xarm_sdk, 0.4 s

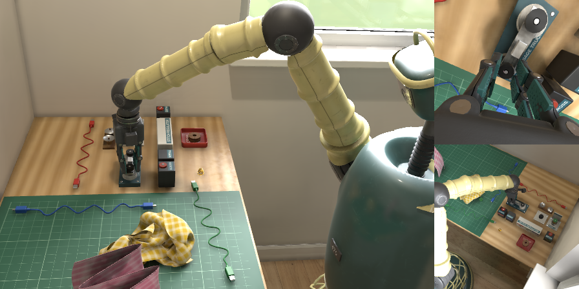R 714 -370 63, 1 0 -100, -99 -13 -1, 27. Base. Camera 728 769 877, -20 -81 -54, -98 19 7
arm.set_servo_cartesian([713.8, -370.4, 63.0, -179.7, 0.0, -82.3])
arm.set_gripper_position(205)
base.move(0.0, 0.0, 0.0)

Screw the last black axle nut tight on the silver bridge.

arm.set_servo_cartesian([714.6, -369.7, 62.6, -179.6, 0.0, -83.9])
arm.set_gripper_position(73)
